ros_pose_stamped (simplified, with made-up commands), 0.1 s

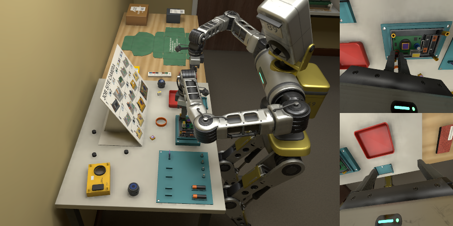R 362 -270 124, 1 0 -100, 1 -100 0, 110. L 403 -40 58, 0 0 -100, 25 97 0, 11. Base. Camera 476 947 942, 0 -75 -67, -100 -3 4
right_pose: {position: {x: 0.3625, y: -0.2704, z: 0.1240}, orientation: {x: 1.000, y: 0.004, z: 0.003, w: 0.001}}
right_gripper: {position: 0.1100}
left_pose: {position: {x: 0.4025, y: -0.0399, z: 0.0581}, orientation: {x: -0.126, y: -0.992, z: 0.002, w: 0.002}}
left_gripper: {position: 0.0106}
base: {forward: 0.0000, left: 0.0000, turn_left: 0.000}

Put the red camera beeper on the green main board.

left_pose: {position: {x: 0.4025, y: -0.0385, z: 0.0521}, orientation: {x: -0.122, y: -0.993, z: 0.002, w: 0.002}}
left_gripper: {position: 0.0000}
base: {forward: 0.0001, left: 0.0000, turn_left: 0.000}
